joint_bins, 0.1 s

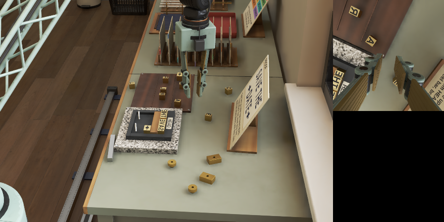R joints 35 42 91 0 49 -57, 713 -483 78, -2 1 -100, 37 -93 -2, 29. Torso joints 54. Base. Camera -830 -664 923, 84 15 -51, 17 -99 -2

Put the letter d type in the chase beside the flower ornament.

127 135 112 127 137 123 41 128 128 128 128
